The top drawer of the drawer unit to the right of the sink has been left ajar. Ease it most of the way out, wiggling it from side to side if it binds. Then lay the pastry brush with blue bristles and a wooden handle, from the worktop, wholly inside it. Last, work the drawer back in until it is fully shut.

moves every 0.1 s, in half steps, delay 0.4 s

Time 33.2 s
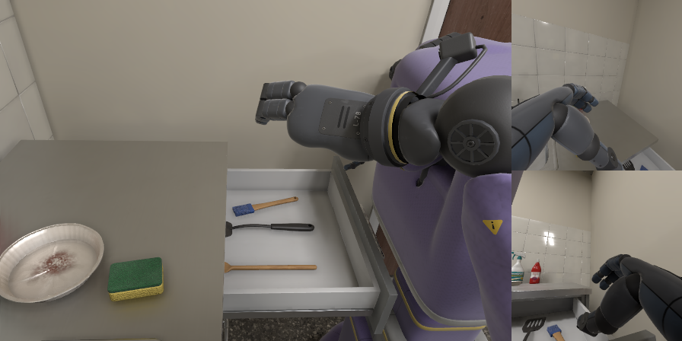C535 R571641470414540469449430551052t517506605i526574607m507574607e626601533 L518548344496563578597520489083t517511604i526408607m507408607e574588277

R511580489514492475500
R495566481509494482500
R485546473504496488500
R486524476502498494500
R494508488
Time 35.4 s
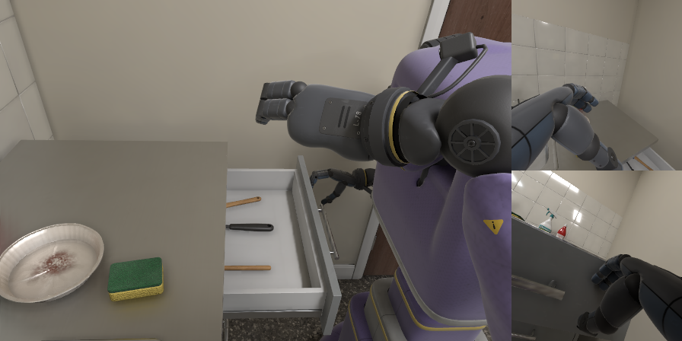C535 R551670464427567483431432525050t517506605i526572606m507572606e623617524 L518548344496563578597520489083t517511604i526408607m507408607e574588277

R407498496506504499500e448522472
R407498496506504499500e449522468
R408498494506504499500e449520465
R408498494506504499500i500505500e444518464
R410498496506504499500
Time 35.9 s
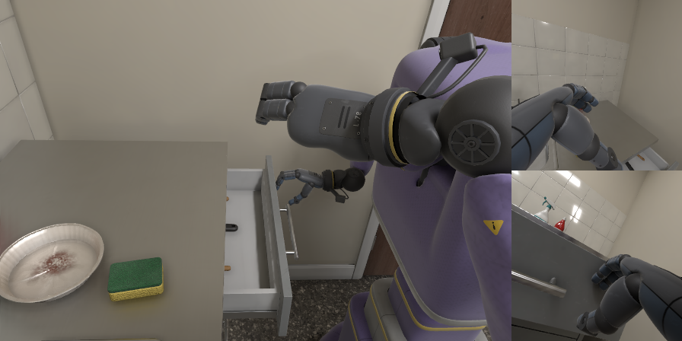C535 R527670463427568491432430524051t517506605i526573607m507573607e612624517 L518548344495563578597520489083t517511604i526408607m507408607e574588277

R417498496506504499500
R427496496504504498500
R444496497504502498500
R458498498503502500500
R471498498
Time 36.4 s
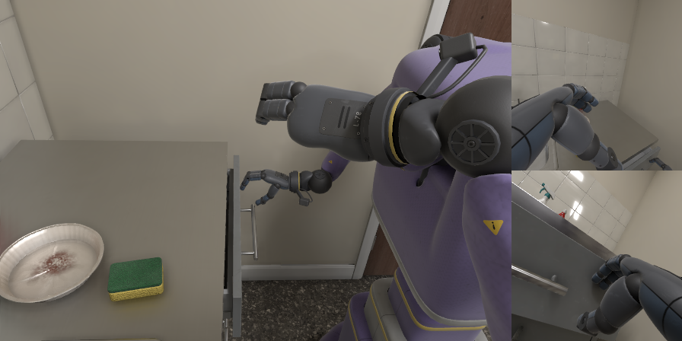C535 R502670461427568497433429523052t517506605i526574607m507574607e599629508 L518548344496563578597520489083t517511604i526408607m507408607e574588277

R478496498
R488494499i500503500
R496492502502500501500i500502500
hold
hold
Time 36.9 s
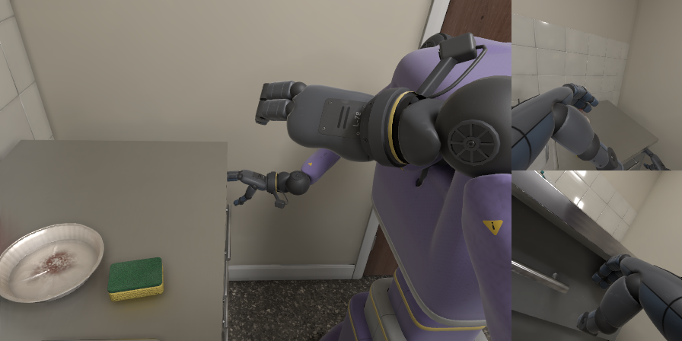C535 R488670461428569501433429523053t517506605i526575607m507575607e590631501 L518548344496563578597520489083t517511604i526408607m507408607e574588277

R530498501t500494500i500509500m500505500e512496514
R562502502t500483499i500523498m500517500e532496527
R588504505500500497500e550498534
R596500507i500510499e556494536
R592486506i500502500e553488536
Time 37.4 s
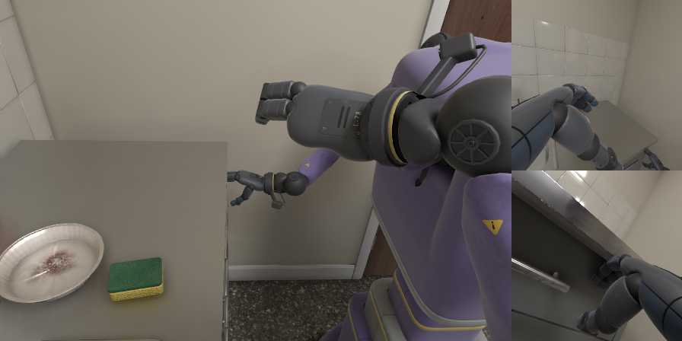C535 R486671461427569501433429522053t517506605i526575607m507575607e589631500 L518548344496563578597520489083t517511604i526408607m507408607e575588277

R582474503i500499500e544484534
R567470502
R552472502
R529482502
hold
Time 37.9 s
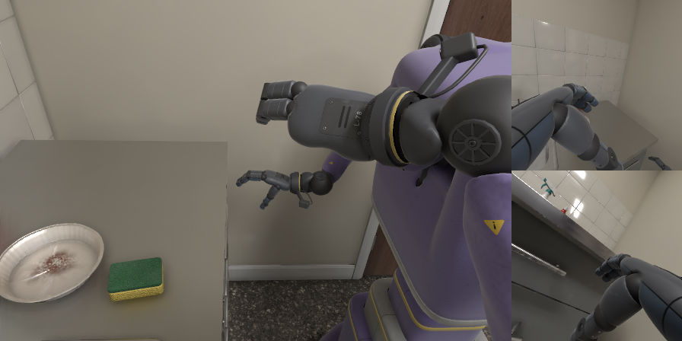C535 R507670462428569501433429522083t517490604i526593606m507593606e601629509 L518548344496563578597520489083t517511604i526408607m507408607e575588277

R502498501
hold
hold
hold
hold
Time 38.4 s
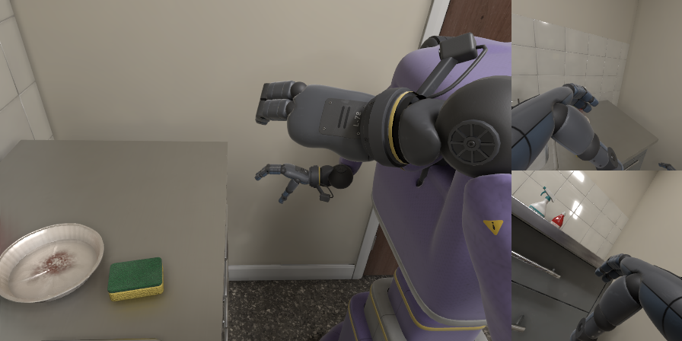C535 R518665462428569501433429522083t517489604i526592607m507592607e608626515 L518548344496563578597520489083t517511604i526408607m507408607e575588277

hold
hold
hold
hold
hold
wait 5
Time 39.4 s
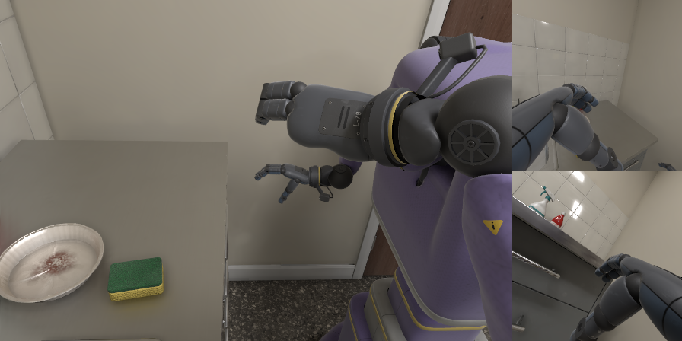C535 R518665462428569501433429522083t517489604i526592607m507592607e608626515 L518548344496563578597520489083t517511604i526408607m507408607e575588277

hold
hold
hold
hold
hold
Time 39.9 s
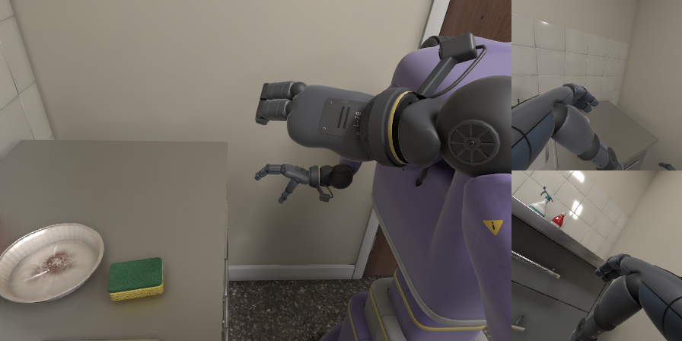C535 R518665462428569501433429522083t517489604i526592607m507592607e608626515 L518548344496563578597520489083t517511604i526408607m507408607e575588277

done
